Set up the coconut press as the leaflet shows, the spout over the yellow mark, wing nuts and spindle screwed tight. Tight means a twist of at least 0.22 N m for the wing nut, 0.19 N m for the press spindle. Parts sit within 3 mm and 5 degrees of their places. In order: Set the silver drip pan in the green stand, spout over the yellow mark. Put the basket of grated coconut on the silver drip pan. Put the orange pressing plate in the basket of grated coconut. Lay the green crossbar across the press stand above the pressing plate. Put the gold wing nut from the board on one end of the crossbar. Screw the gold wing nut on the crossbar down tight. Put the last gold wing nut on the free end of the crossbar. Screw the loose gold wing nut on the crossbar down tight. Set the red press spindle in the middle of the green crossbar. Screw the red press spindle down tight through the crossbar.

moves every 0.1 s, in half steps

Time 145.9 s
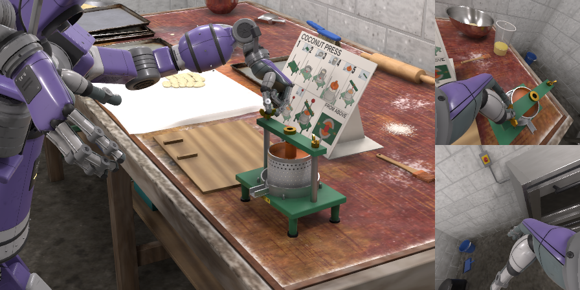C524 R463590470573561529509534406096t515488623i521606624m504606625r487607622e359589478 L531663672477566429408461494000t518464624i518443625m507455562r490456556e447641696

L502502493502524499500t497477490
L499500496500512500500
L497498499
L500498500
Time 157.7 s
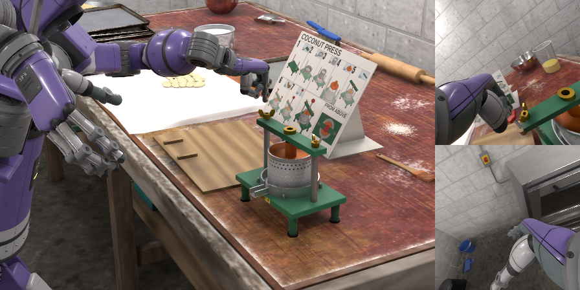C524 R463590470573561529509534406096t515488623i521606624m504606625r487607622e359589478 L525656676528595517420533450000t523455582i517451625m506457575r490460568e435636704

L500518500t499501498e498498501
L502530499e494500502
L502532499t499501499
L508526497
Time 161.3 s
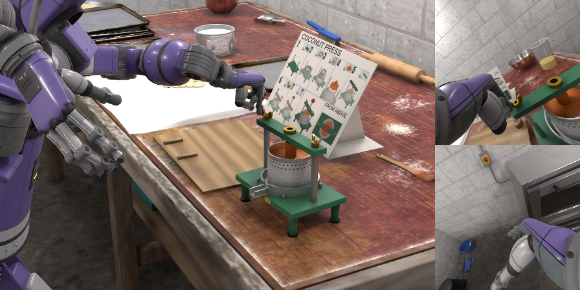C524 R462590470573561529509534406096t515488623i521606624m504606625r487607622e359589478 L523663674528595516419532451000t521456580i518456623m506457574r490460566e433638704

L534500517
L539500503i499496501
L538500488i499494502
L529500474i499496501e534516477
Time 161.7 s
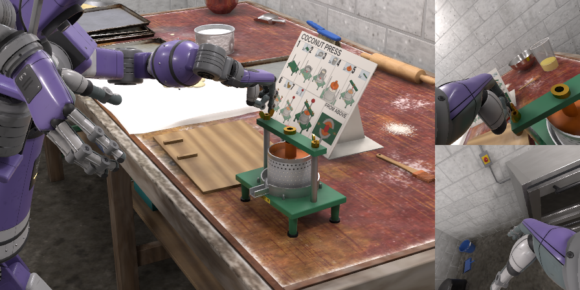C524 R463590470573561529509534406096t515488623i521606624m504606625r487607622e359589478 L530663674528595516420532450000t521456580i517453624m506457574r490460566e438641701

L517500466e530512478
L503500463i499498501
L489502464
L476502470
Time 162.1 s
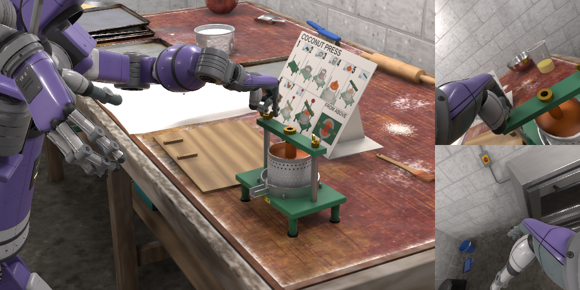C524 R463590470573561529509534406096t515488623i521606624m504606625r487607622e359589478 L530663667528594516420533450000t521456580i516446626m506457574r490460566e442643698

L468502482i500501500
L463502497i500502499
L461500510i500504499
L470500524i500505499
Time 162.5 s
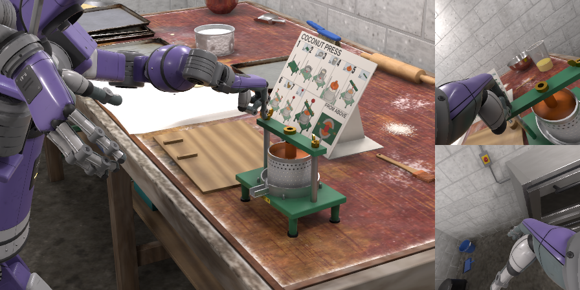C524 R463590470573561529509534406096t515488623i521606624m504606625r487607622e359589478 L523663667528594516420533451000t521456580i517449625m506457574r490460566e439642700

L480500533i501505498
L493500539i500504499
L507500538i500503499
L522500532
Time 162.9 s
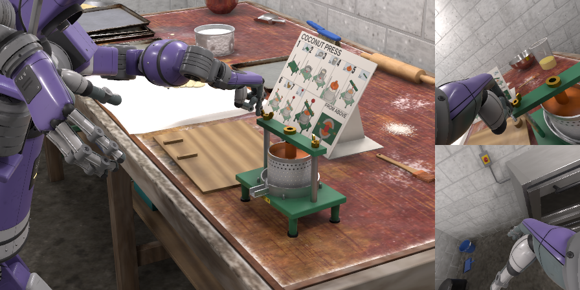C524 R462590470573561529509534406096t515488623i521606624m504606625r487607622e359589478 L522663674528595516419532451000t521456580i518457623m506457574r490460566e433638704

L532500522i500499500
L537500508i499497501
L538500493i499495502
L533500479i498493503
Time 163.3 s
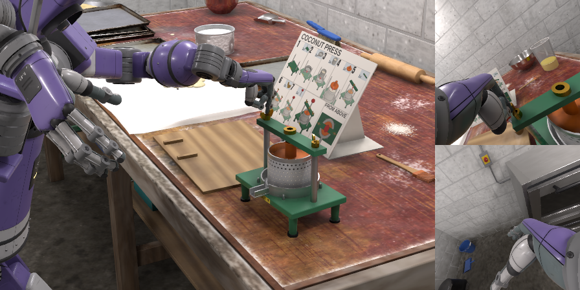C524 R463590470573561529509534406096t515488623i521606624m504606625r487607622e359589478 L529663675528595517420532450000t521456580i518457623m506457574r490460566e437640702

L522502468i499494502e534516477
L510502462e527512481
L496500461i499498501e520510484
L481500466i499499500
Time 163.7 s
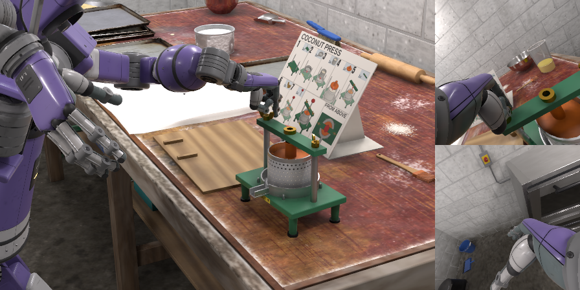C524 R463590470573561529509534406096t515488623i521606624m504606625r487607622e359589478 L531663668528595517420533450000t521456580i517448626m506457574r490460566e442643698

L470500475
L464502490i500503499
L463500503
L466500517i501505498
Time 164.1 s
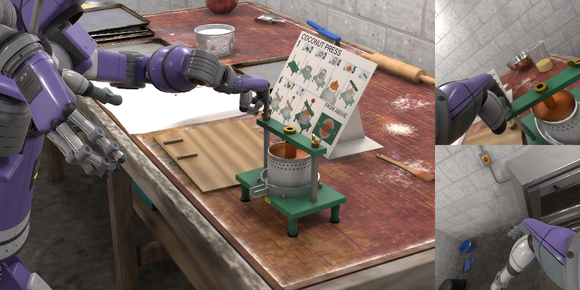C524 R463590470573561529509534406096t515488623i521606624m504606625r487607622e359589478 L524663666528594516420533451000t521456580i516447626m506457574r490460566e439643699

L474500529i501506498
L488500536i501506498
L503500542i499499500
L516500537i500501500
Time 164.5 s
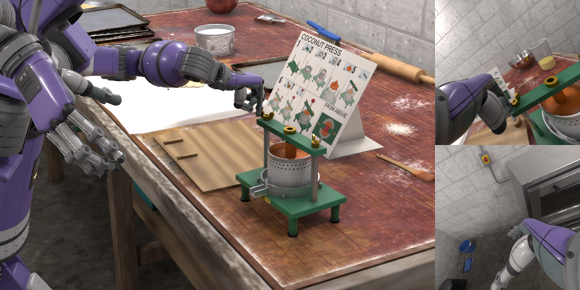C524 R463590470573561529509534406096t515488623i521606624m504606625r487607622e359589478 L522664673528595517419533451000t521456580i518455623m506457574r490460566e433639704

L527502528i500501500
L535500515
L540500500i500500499
L531500493i500498500
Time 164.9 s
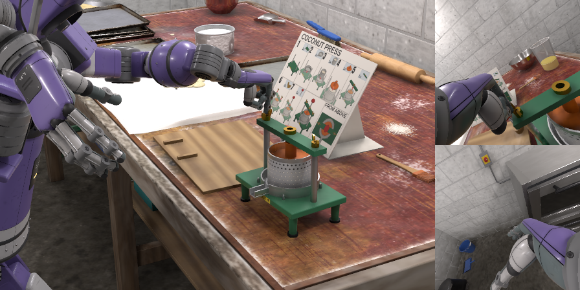C524 R463590470573561529509534406096t515488623i521606624m504606625r487607622e359589478 L529663675528595517420532450000t521456580i519460621m506457574r490460566e436640702

hold
L505502496
Li499498501
Li499499501
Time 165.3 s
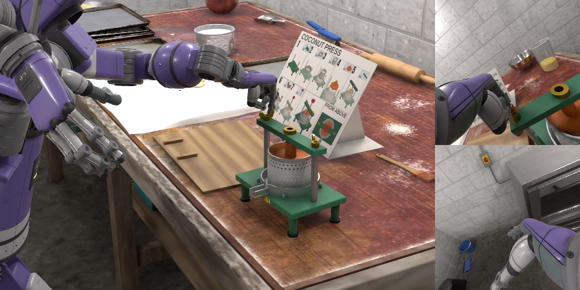C524 R462590470573561529509534406096t515488623i521606624m504606625r487607622e359589478 L530664675528595517420533450000t521456580i518458621m506457574r490460566e438641701

hold
L505500492i500501500
L511500479i500503499
L512502474
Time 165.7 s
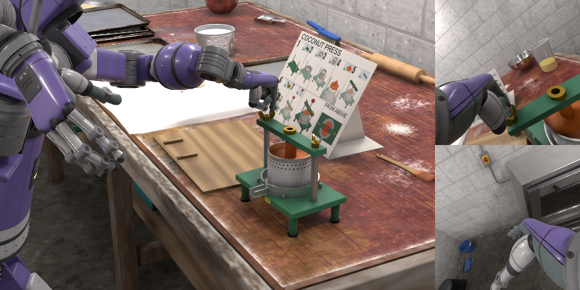C524 R463590470573561529509534406096t515488623i521606624m504606625r487607622e359589478 L531664673528595516420533450000t521456580i518457622m506457574r490460566e439642700

L508502482
L502494493i501504498
L499480498
L492468503500500500500e501480508
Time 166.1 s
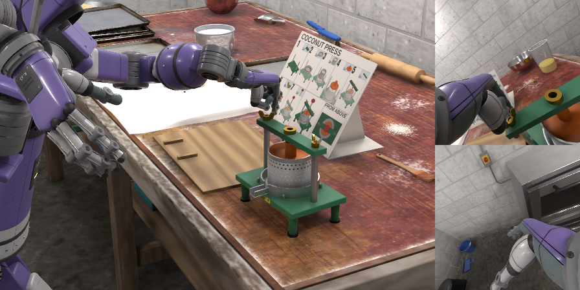C524 R463590470573561529509534406096t515488623i521606624m504606625r487607622e359589478 L532662672528595517419533450000t521456580i518456623m506457574r490460566e441643698

L480462514
L468468522i501505498
L468480524i499496502
L479492518i498493503
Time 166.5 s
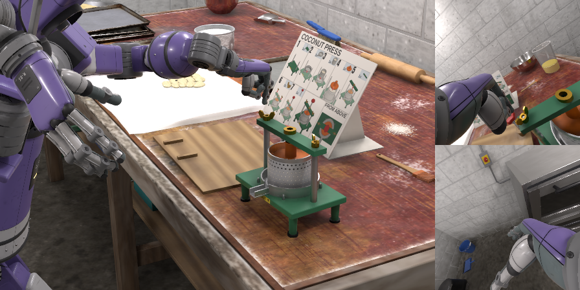C524 R462590470573561529509534406096t515488623i521606624m504606625r487607622e359589478 L526656675528594517420533450000t521456580i519458622m506457574r490460566e437637703

hold
Li499496502
L500500500
hold
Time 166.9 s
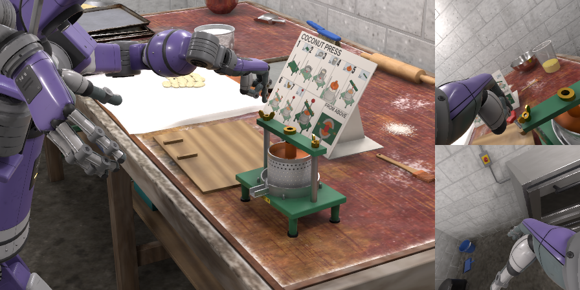C524 R463590470573561529509534406096t515488623i521606624m504606625r487607622e359589478 L525656676528595517420533450000t521456580i517453624m506457574r490460566e435636704

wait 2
Lt500499502i499495501
Lt500500514i498481504
Lt497516536i497463504
Lt495545541i497452501
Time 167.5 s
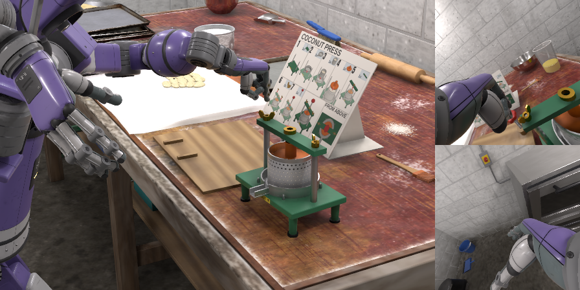C524 R463590470573561529509534406096t515488623i521606624m504606625r487607622e359589478 L525656676528595517420533450000t520458598i516438628m506457574r490460566e435636704

Lt495554525i500456496
Lt497538506
Lt499517498
Lt500506499i500497499
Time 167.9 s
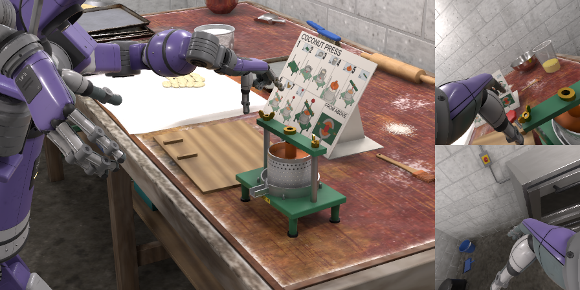C524 R463590470573561529509534406096t515488623i521606624m504606625r487607622e359589478 L525656676528595517420533450069t515510624i516395624m506457574r490460566e435636704

hold
hold
Lt500495501i500505501
L499500498499500503500t500489502i500511502
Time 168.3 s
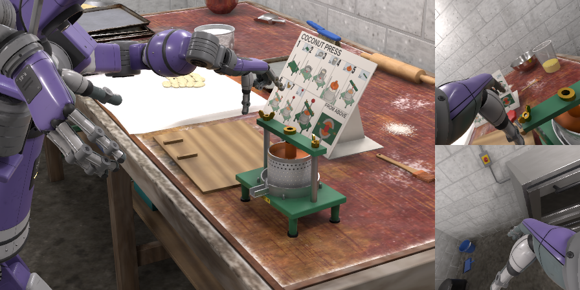C524 R463590470573561529509534406096t515488623i521606624m504606625r487607622e359589478 L525656676528595517420533450070t515512623i515396624m506457574r490460566e435636704

L501500497t500485501i500512501
L503500497498498505500i500513500
L503500497496498506500i500511500
L502500495494498507500i500512500
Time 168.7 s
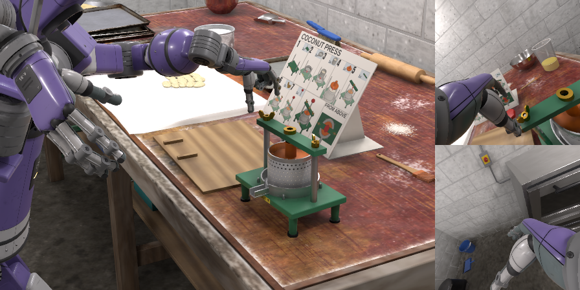C524 R463590470573561529509534406096t515488623i521606624m504606625r487607622e359589478 L526656675525596515419529449045t516495626i515413625m506457574r490460566e437637703

L500500496496498506500t499498498i499512500
L502500495496498508500t499492500i499512500
L503500497496498508500t500488500i500512500
L503502497495498508500t500489500i500511500
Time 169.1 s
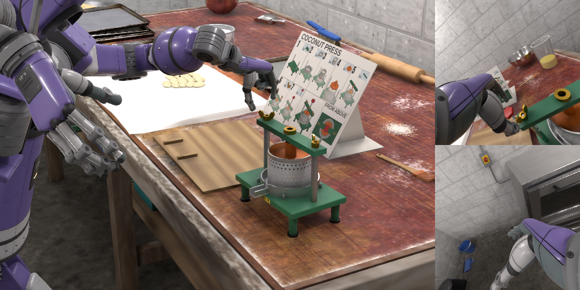C524 R463590470573561529509534406096t515488623i521606624m504606625r487607622e359589478 L526656675520597512418523447031t515489625i515428626m506457574r490460566e440638701

L502500495494498507500t500490500i500506500
L502500495496500506500t500490500i500504500
L503500497496500508500t500489500
L503500497496498508500t501497499i501506498
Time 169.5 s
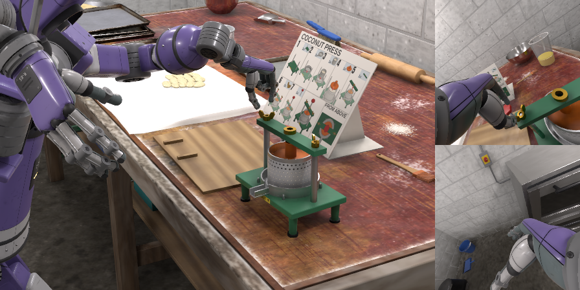C524 R463590470573561529509534406096t515488623i521606624m504606625r487607622e359589478 L526656674514599509418517446015t515476625i515435626m506457574r490460566e442638700

L502500495496498506500t501486496i502517494m500500498r500499498
L502502495496498506500t500497500i500499500m500499500r500499500
L503502497494498507500t500494499i500503500m500499500r500500499
L503500497495498508500t501487497i502509497m500500497r500500497
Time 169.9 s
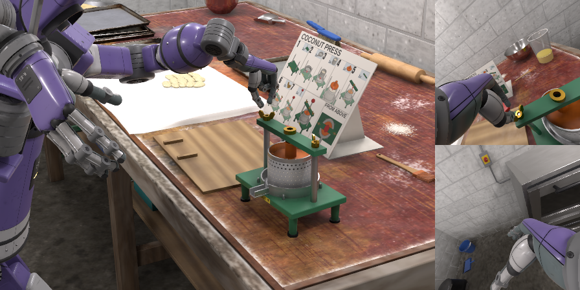C524 R463590470573561529509534406096t515488623i521606624m504606625r487607622e359589478 L526657673510599506418512444005t515468623i516441624m506456573r490459566e444638698

L502500495496498508500t500501501i500497501m500500501r500500501
L502500495496498506500t499506502i498490502r500500502
L503502497496498506500m500500502
L503500497496498508500i499495501
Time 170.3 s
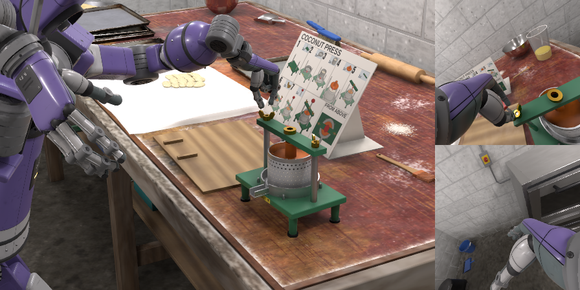C524 R463590470573561529509534406096t515488623i521606624m504606625r487607622e359589478 L527657672505600503418506443007t515469624i515438625m506456574r490460566e447639697

L502500495496500508500
L501500497496500506500
hold
L502500499498498501500
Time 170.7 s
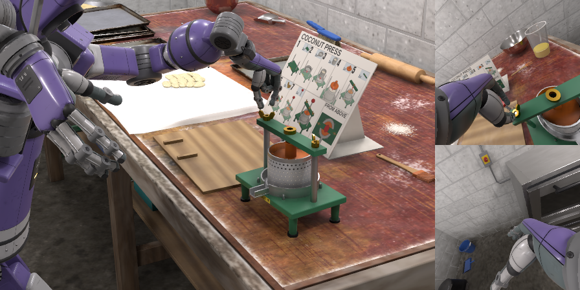C524 R463590470573561529509534406096t515488623i521606624m504606625r487607622e359589478 L527657671501600500418501442009t515470624i515436625m506456574r490460566e449639696

hold
hold
hold
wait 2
L499514498
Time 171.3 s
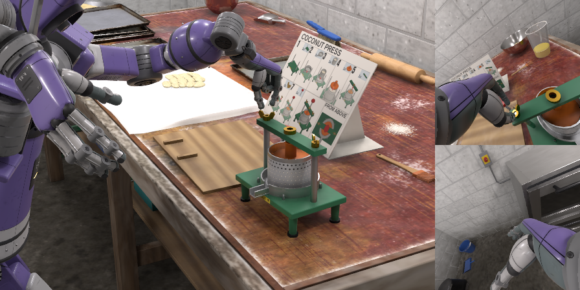C524 R463590470573561529509534406096t515488623i521606624m504606625r487607622e359589478 L527657671501600500419500442009t515470624i515436625m506456574r490460566e449639695

L499528498
L499534498
L500528500501508502500
L500516500501542502500
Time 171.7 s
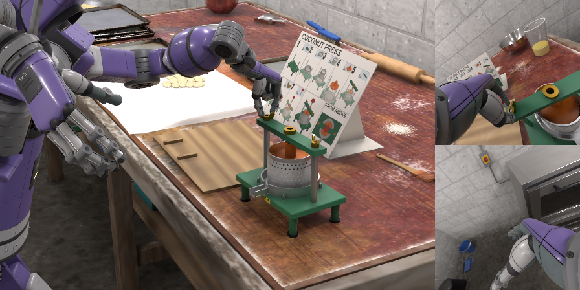C524 R463590470573561529509534406096t515488623i521606624m504606625r487607622e359589478 L527662670500600500418500443009t515470624i515436625m506456574r490460566e447641696

L498506501500578500500
L498500501499598498500
L498498501497604499500
L501498502498606501500
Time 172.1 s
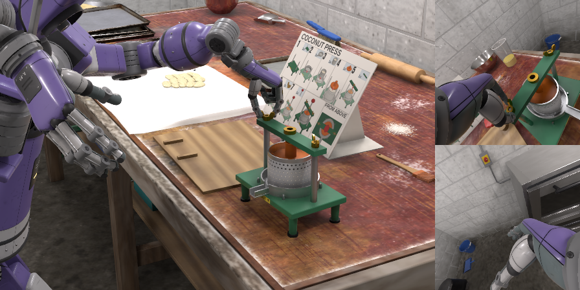C524 R462590470573561529509534406096t515488623i521606624m504606625r487607622e359589478 L527663671499600501400499501010t516470624i515435625m506456574r490460566e438637702

L502498499498606501500
L502498499499604498500t498500500
L499498498499598498500i500502500
L499498496499566498500t495499500
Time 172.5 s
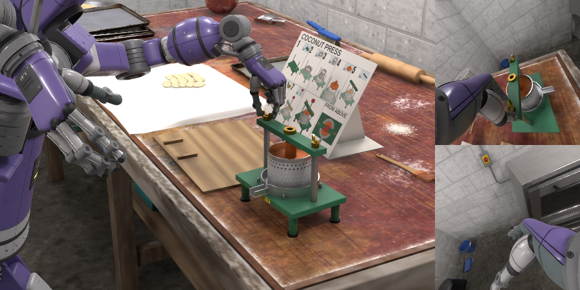C524 R463590470573561529509534406096t515488623i521606624m504606625r487607622e359589478 L527663671500600500426500567011t520471625i515434626m506456574r490460566e442636701

Lt493499499
L499500496500508500500t491499499i501503499
L497500497t490498499i501503499
Lt489498499
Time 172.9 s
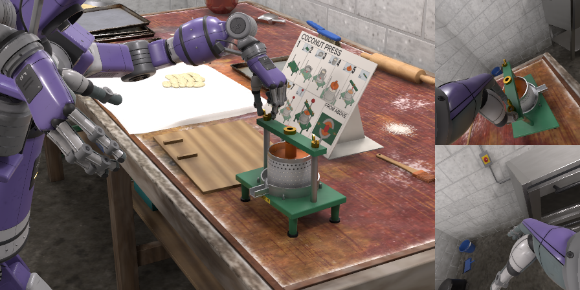C524 R463590470573561529509534406096t515488623i521606624m504606625r487607622e359589478 L527663671500600500434500575011t520472624i515434626m506456574r490460566e444637699

Lt488498499i501504499
L497498497500508500500t487498499
L497500497500548500500t487498499
L499500496500584500500t486497499
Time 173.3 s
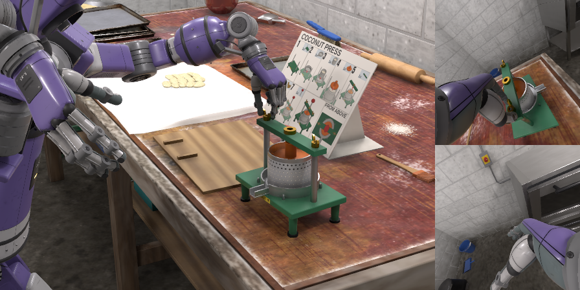C524 R463590470573561529509534406096t515488623i521606624m504606625r487607622e359589478 L527663671500600500443501582011t519471625i515434626m506456574r490460566e446637698

L499498496500570500500i501506499
L499498496501534502500t484498498
L497500497503510501500t481497497i501506498
Lt480497497
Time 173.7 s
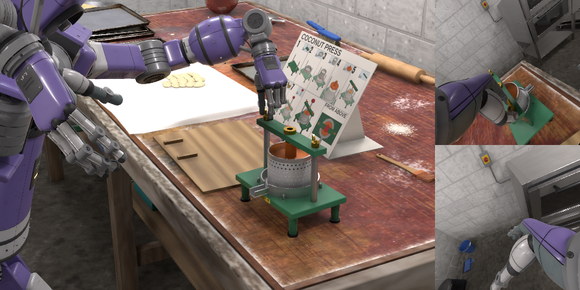C524 R463590470573562529509534406096t515488623i521606624m504606625r487607622e359589478 L528663671500600499469501595011t521472625i515434626m506456574r490460566e454636693

Lt479496497
L497498497500504500500t478497497
L495498498500494500500t477497497
L497498497500480500500t476497496
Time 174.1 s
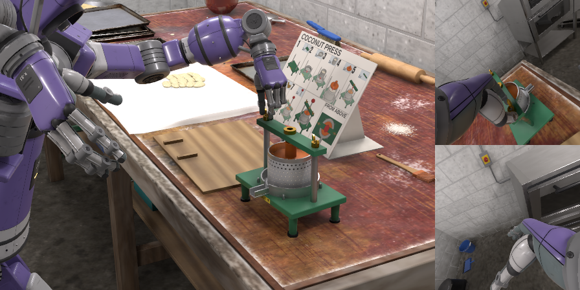C524 R463590470573561529509534406096t515488623i521606624m504606625r487607622e359589478 L527663671500600499466501594012t520472625i515434625m506456574r490460566e453636694

L497498497500466500500t476497496i501505498
L497498499500456500500t477498496i501504499e464496528
L500494500500454500500
L503486501500458500500i501503499
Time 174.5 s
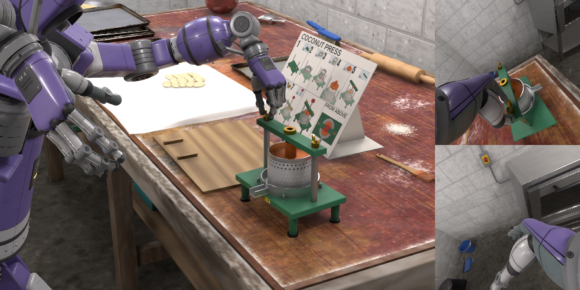C524 R462590470573561529509534406096t515488623i521606624m504606625r487607622e359589478 L527663670500600500440500580011t511472624i515435625m506456574r490460566e445636699

L503462501500472500500
L503442503499486498500t489497497i501502499
L503438503t493495497
L501454502t512501502i499497501
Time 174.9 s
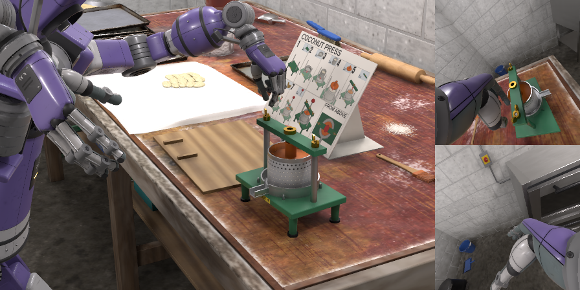C524 R463590470573561529509534406096t515488623i521606624m504606625r487607622e359589478 L527654670501600499429501571009t497471621i516438624m506456574r490460566e445633700

L500472500t516502503i499496501
Lt515502503
hold
hold
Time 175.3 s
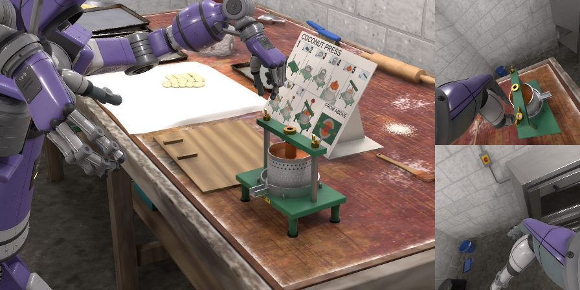C524 R463590470573561529509534406096t515488623i521606624m504606625r487607622e359589478 L527651670500600499430501571013t514473624i515434625m506456574r490460566e446632700

hold
Lt500501500i500497501m500500501
Lt500509502i500488503m499499511
Lt500523502i501478502m498487534
Lt500532499i505471499m498457547
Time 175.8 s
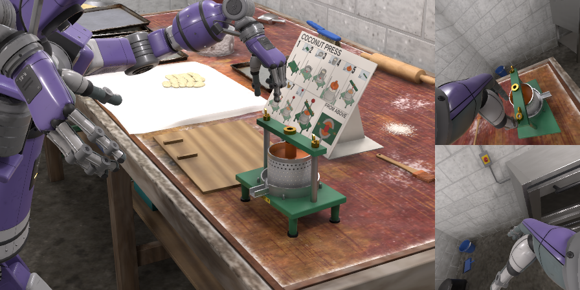C524 R463590470573561529509534406096t515488623i521606624m504606625r487607622e359589478 L527651670500600499430501571041t514489627i516416628m505451600r490460566e446632700

Lt501529497i504475497m500443536
Li507483497m502457515
Lm502476501
hold
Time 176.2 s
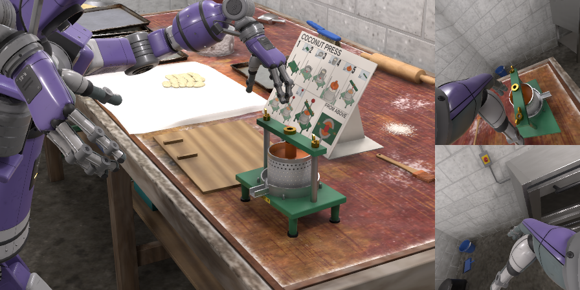C524 R463590470573561529509534406096t515488623i521606624m504606625r487607622e359589478 L527651670500600499430501571096t515512623i524394624m506397626r490460566e446632700

hold
hold
L503502509500496500500t499493501i500503501m500503500
L508506521500492500500t499487501i500508501m500509500
L514512538500486500500t500485501i500512501m500513500
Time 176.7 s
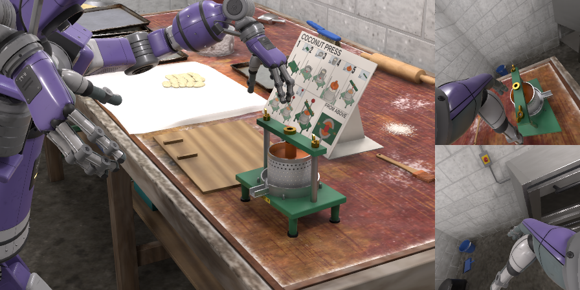C524 R463590470573561529509534406096t515488623i521606624m504606625r487607622e359589478 L528651672500600499428501569092t515505624i524399626m506398625r490460566e445632700

L519518553500482500500t500488500i500512500m500512500
L526524565502478499500t500495500i500510500m500511500
L529530574502474499500t500497500i500504500m500505500
L529536574500474500500t500498500i500499500m501500500
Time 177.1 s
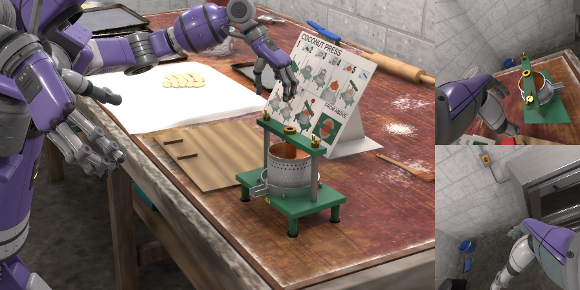C524 R463590470573561529509534406096t515488623i521606624m504606625r487607622e359589478 L533656685500600500418500558067t515494624i524412626m506412625r490460566e445632700

L529540574500474500500t500493500i499500500m500501500r500500499
L528548571502472499500t500499500i500501500m500502500r501500500
L523552562502472499500t500497500r500500499
L519556553502474499500t500503500i500502500r500500501
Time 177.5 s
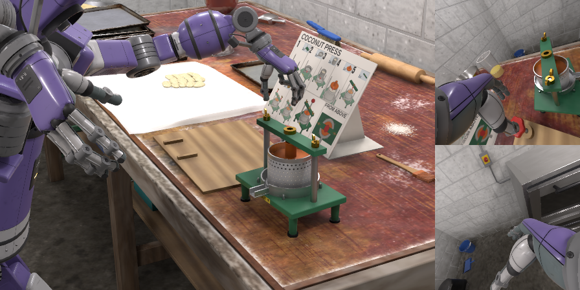C524 R463590470573561529509534406096t515488623i521606624m504606625r487607622e359589478 L538665699500600499409500541063t515490624i524412626m506413625r490460566e447634698

L518552542502478499500i500502500
L512540527500486500500
L506526515500490500500
L502512506r500500499
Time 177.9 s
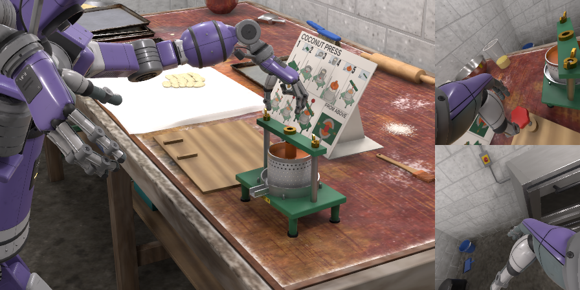C524 R463590470573561529509534406096t515488623i521606624m504606625r487607622e359589478 L541674706500600499405500530064t515493624i524414626m506414625r490460567e448636697

hold
hold
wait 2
L499512498t500499500
L499524498t500493500i500503500m500504500r500500499
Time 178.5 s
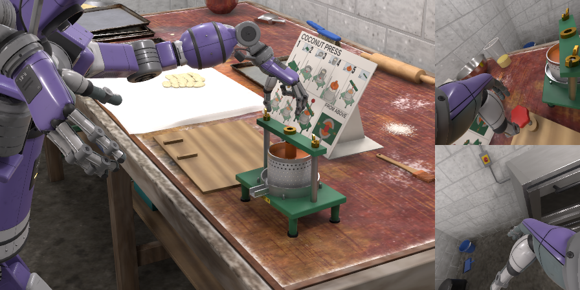C524 R463590470573561529509534406096t515488623i521606624m504606625r487607622e359589478 L541675706500600500404500529064t515493624i524414626m506414625r490460566e448636697

L500540496t500498500i500501500m500502500r500500501
L500550496t500495500i500502500m500503500r500501500
L500552496t500502500m500499500r500500501
L499546498
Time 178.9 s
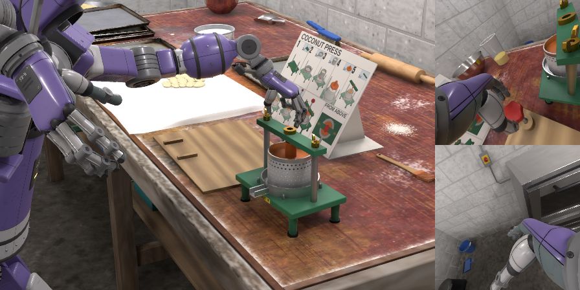C524 R463590470573561529509534406096t515488623i521606624m504606625r487607622e359589478 L541684705500600500404500529057t515488624i524416626m506416625r490460566e448640696

L500532500m500499500
L500522500
hold
L500504500
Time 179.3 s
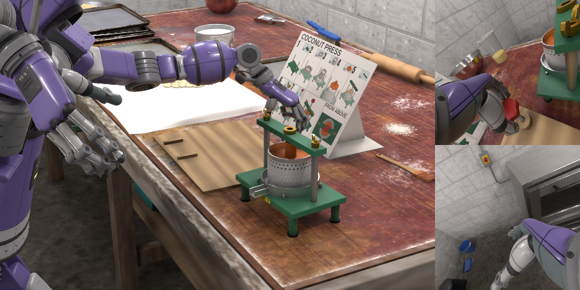C524 R463590470573561529509534406096t515488623i521606624m504606625r487607622e359589478 L541689705500600500404500529060t515490624i524416626m506415625r490460566e448642695

hold
Lt500495500i500504500m500505500
hold
Lt500495500i500504500m500505500
Lt500496500i500505500m500505500
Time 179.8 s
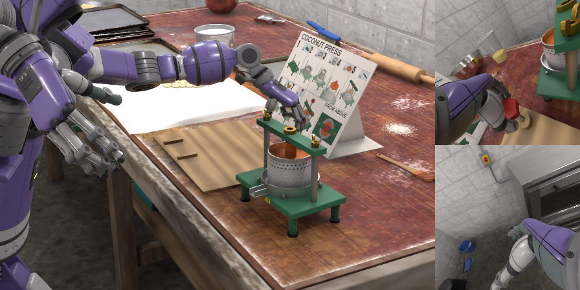C524 R463590470573561529509534406096t515488623i521606624m504606625r487607622e359589478 L541689705500600500404500529051t515486624i524420626m506420625r490460566e448642695

Lt500496500i500505500m500505500
Lt500501500i500506500m500501500
Li500506500m500499500
Lt501484497i499507498m500507498r500500498
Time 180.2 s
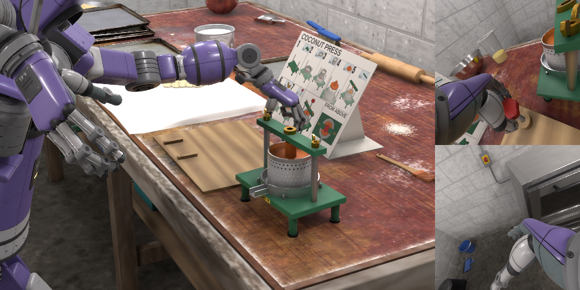C524 R463590470573561529509534406096t515488623i521606624m504606625r487607622e359589478 L541689705500600500404500529048t515487625i524425626m506422625r490460566e448642695

Lt503466492i499513497m500515496r500500497
Lt505455484i498520494m500520493r500500497
Lt504457485m499520493r500500497
Lt504457485i497523494m499523493r500500497
